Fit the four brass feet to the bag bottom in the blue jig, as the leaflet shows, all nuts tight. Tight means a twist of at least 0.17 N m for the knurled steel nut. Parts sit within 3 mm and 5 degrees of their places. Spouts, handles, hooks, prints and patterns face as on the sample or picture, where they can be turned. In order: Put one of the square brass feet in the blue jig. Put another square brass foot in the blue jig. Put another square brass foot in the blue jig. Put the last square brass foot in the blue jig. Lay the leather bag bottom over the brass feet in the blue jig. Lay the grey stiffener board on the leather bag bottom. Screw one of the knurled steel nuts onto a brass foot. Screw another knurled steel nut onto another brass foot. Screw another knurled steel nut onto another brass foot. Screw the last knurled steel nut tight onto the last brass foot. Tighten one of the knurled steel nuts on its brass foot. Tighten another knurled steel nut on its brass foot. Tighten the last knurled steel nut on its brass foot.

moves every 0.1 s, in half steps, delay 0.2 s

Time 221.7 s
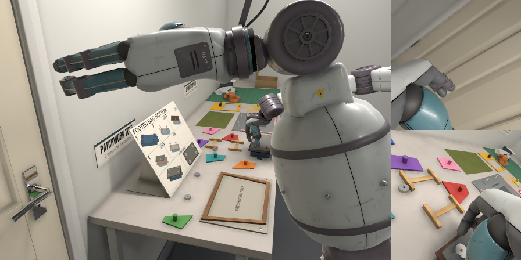C522 R567643563501600501482500598019t524530633i525586636m509554593e685563554 L469513354428509569566481572119t521514652i530370654m506370654e571607314

R392496425502514501500e375534457
R394502424502514501500e378534450
R394502426502514501500e377530441
R394510426500514500500e378528433
R394514426502512501500e381524425
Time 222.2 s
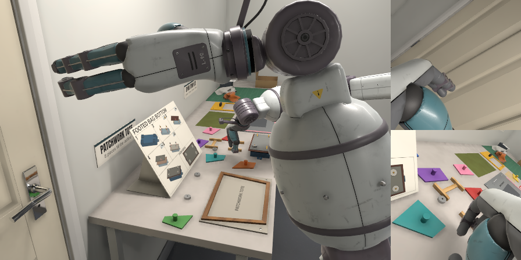C522 R540642544501600501494499600019t524530633i525586636m509554593e656573544 L468513354428509569566481572119t521514652i530370654m506370654e571607314

R396518427502512501500e384522418
R397520427502514501500e389516411
R411526437502512501500
R427528450502508501500
R446528464
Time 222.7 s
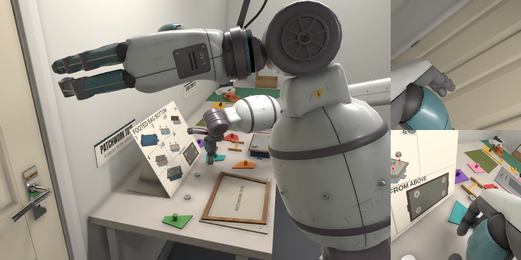C522 R512646525501600501506499600019t524530633i525586636m509554593e625578524 L468513354428510569566481572119t521514652i530370654m506370654e571607314

R461526474501502503500
R480516486501502503500
R493506495
hold
hold
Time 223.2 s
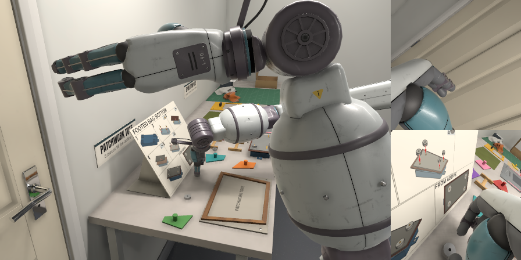C522 R501652517501600502510498600019t524530633i525586636m509554593e611581509 L468513354428510569566481572119t521514652i530370654m506370654e571607314

R501516503
R499528502497500501500
R500532500
R499524502
R500522500
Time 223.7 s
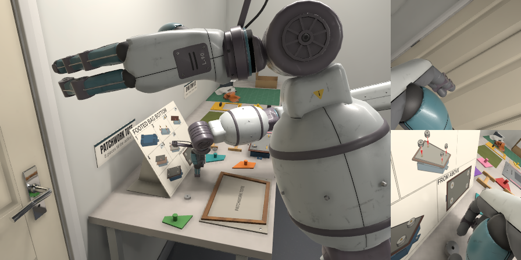C522 R501656518501600501510499600019t524530633i525586636m509554593e611583508 L468513354428510569566481572119t521514652i530370654m506370654e571607314

R500520500
R501512498
hold
hold
hold
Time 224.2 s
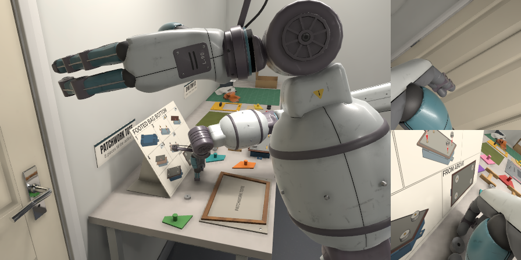C522 R501660518500600501510499600019t524530633i525586635m509554593e611585506 L468513354428509569566481572119t521514652i530370654m506370654e571607314

Rt500504500i500496500
Rt500505500i500495500
Ri500495500
Ri500495501
Rt500502500i500496501
Rt500502500i500495501
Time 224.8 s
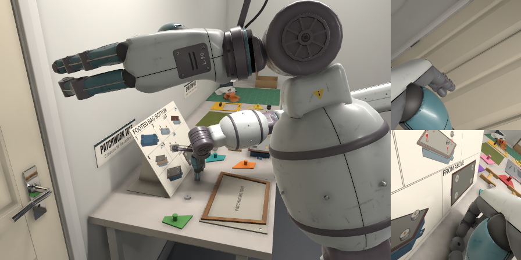C522 R501660518500600501510499600012t524535633i526580635m509554593e611585506 L468513354428509569566481572119t521514652i530370654m506370654e571607314

Rt500503500i500495500
Rt500500499i500499499
Rt501502498i501498498m500500497
Rm500499496
Rt500503499i500497499m500500496
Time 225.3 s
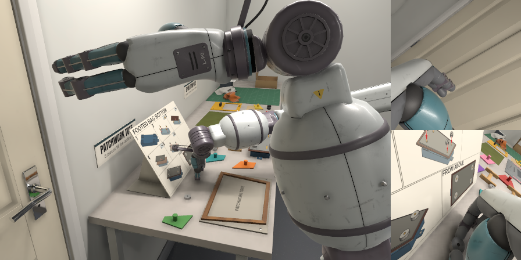C522 R501660518500600501510499600009t524536633i526576635m509554592e611585507 L468513354428509569566481572119t521514652i530370654m506370654e571607314

Rm500500496
Rm500500496
Rm500500496
hold
Rt501503499m500501497
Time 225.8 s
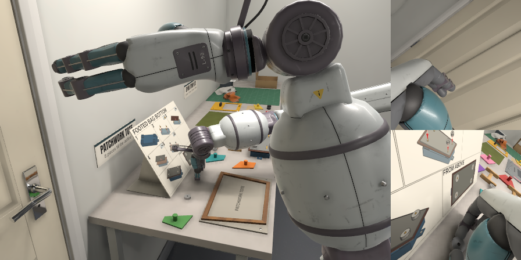C522 R501660518500600501510499600008t524536633i527576635m509554585e611585506 L468513354428509569566481572119t521514652i530370654m506370654e571607314

R499494502
R499484502e499488508
R504474501e503482514
R509468504
R512462507
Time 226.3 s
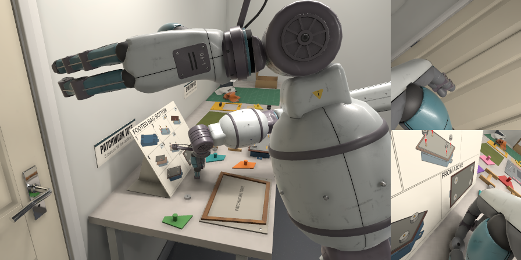C522 R501658518500600501510499600009t524537633i526576635m509555582e611584507 L468513354428509569566481572119t521514652i530370654m506370654e571607314

R517460511
R514466508
hold
hold
hold
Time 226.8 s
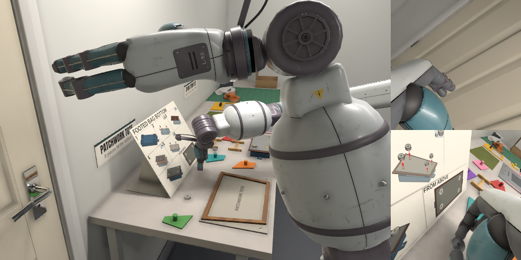C522 R505649520500600501510499600009t524537633i526576635m509555582e615580513 L468513355428509569566481572119t521514652i530370654m506370654e571607314

hold
R514492508500480500500
R530484516500460500500
R544480524500446500500e584482587
R546480525498440499500e593476586
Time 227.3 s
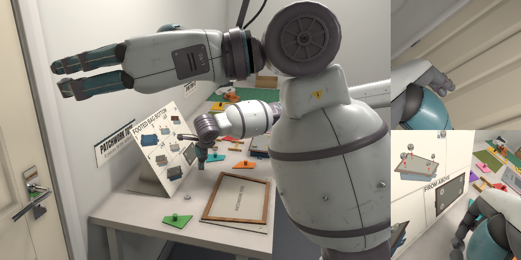C522 R506648520501600501501499600009t524537633i526576635m509555582e616580515 L468514354428509569566481572119t521514652i530370654m506370654e571607314

R546484525498436499500e597474581
R542484523497436501500e596474572
R543488521497438501500e595474563
R543490521497438501500e592474556
R542490523497438501500e590470550
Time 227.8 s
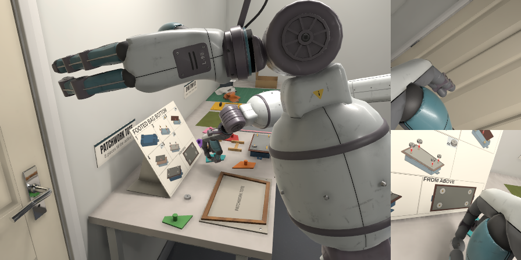C522 R518644526501600501449500586009t524537633i526576635m509555582e639575535 L468513354428509569566481572119t521514652i530370654m506370654e571607314

R544492524498436499500
R542488523497436501500
R542488523497438501500
R542490523497438501500
R541490522497436501500e558466523
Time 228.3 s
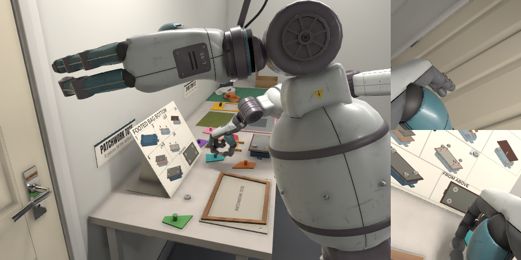C522 R529642531501600501411501545009t524537633i526576635m509555582e660568547 L468513355428509569566481572119t521514652i530370654m506370654e571607314

R541492522497438501500
R541492522498440499500
R539492522498442499500
R536492523497442501500
R537494521497440501500
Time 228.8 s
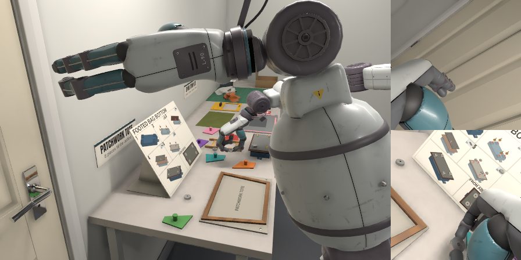C522 R540640536501600501400501492009t524537633i526576635m509555582e674561553 L468513354428509569566481572119t521514652i530370654m506370654e571607314

R539494522498440499500
R541494522498438499500
R541496522498436499500e488506497
R539496522498436499500
R539496522499438497500
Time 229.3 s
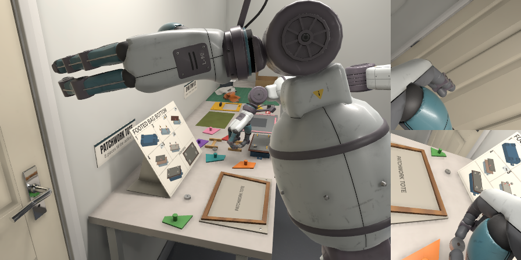C522 R550638542500600501419501442009t524537633i526576635m509555582e678561553 L468513354428509569566481572119t521514652i530370654m506370654e571607314

R539498522499438497500
R539498520499438497500
R539498520499436497500e461502491
R541498522501436498500e461498491
R539500522501436498500e461498491
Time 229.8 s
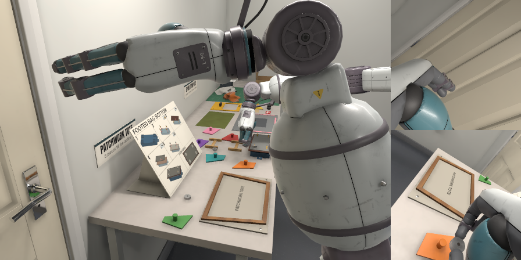C522 R560637547500600500462500407009t524537633i526576635m509555582e673563552 L468513355428510569566481572119t521514652i530370654m506370654e571607314

R539500522501438496500
R539500520501438496500
R539496522501436498500
R541498522501436498500
R541500521501438496500e480492496
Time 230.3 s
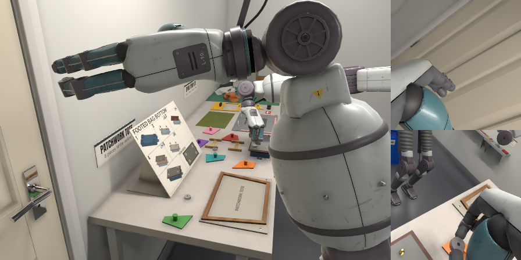C522 R570637553500600500518500402009t524537633i526576635m509555582e665563550 L468513355428509569566481572119t521514652i530370654m506370654e571607314

R543504521501438496500e488490497
R544508524501436498500e497490501
R546512525501442498500
R545516522501450496500
R530510516501466498500
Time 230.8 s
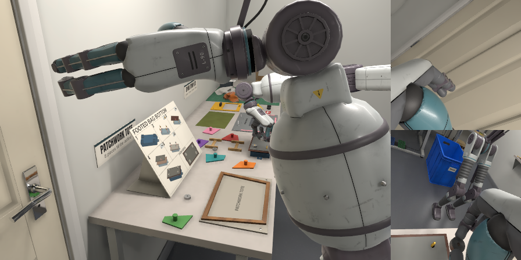C522 R581638559500600500568500426009t524537633i526576635m509555582e663561550 L468513354428509569566481572119t521514652i530370654m506370654e571607314

R514506508501484498500
hold
hold
R498514499
R498526499
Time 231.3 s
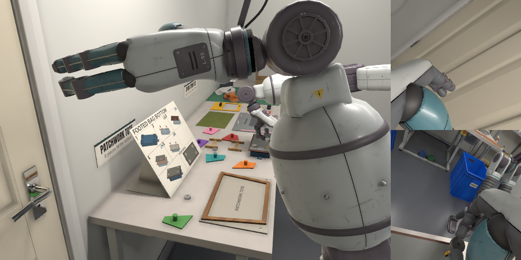C522 R586639561501600500581499441009t524537633i526576635m509555582e665561550 L468513354428509569566481572119t521514652i530370654m506370654e571607314

R501528498
R500520500
R498514499
R498512499
R500512500502500501500
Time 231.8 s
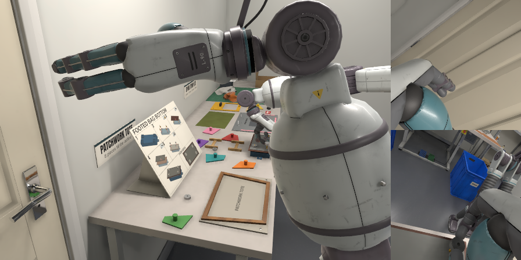C522 R586645561502600500581499441009t524537633i526576635m509555582e664563550 L468513355428509569566481572119t521514652i530370654m506370654e571607314

R500512500
R500512500
R500510500
R500506500
R500502500
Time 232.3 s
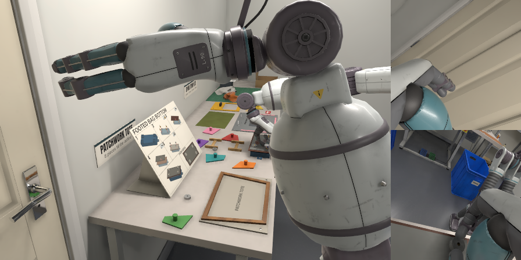C522 R586648561501600501581499441009t524537633i526576635m509555582e663564549 L468513354428509569566481572119t521514652i530370654m506370654e571607314

hold
hold
R500500500500522500500t500504499i501494498m500501499
R497500501500548500500t500506498i501493497m500501498e516498504
R499502504499578502500
R497500503499602502500t501507498i501493498m500500498
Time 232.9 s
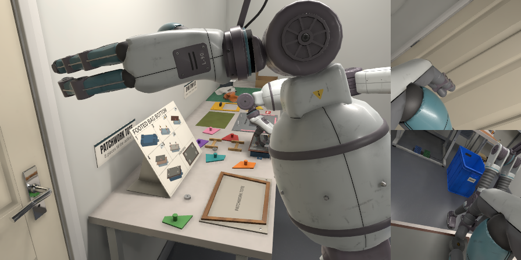C522 R586648561501600501574499433009t524537633i527575635m509555581e663565549 L468513354428509569566481572119t521514652i530370654m506370654e571607314

R499502504499614502500e579494518
R498500506499616502500
R500500506499616504500
R502502505499616504500e619464519
R502500505499614504500
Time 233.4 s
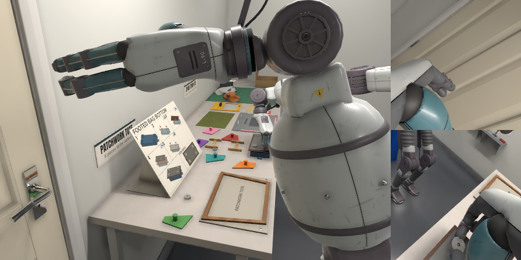C522 R585648562502600501491502400008t523537633i527575635m509556579e679563553 L469513354428509569566481572119t521514652i530370654m506370654e571607314

R502500505499610504500
R502500505500594506500
R503502503500576504500
R501502503501564503500
R501502503501560503500
